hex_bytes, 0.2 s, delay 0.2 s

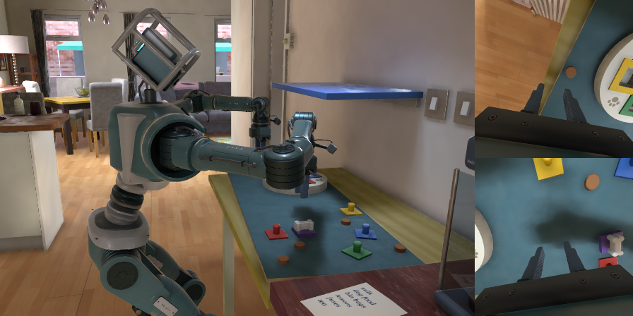R 192 379 1095, 1 100 1, 19 1 -98, 38. L 96 378 1559, 0 100 0, 31 0 -95, 38. Base. Camera 459, 0 24 97, 100 0 0

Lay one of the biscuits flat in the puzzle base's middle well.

73DA4B7EC7F880B865A69800800800800800800A71800800800
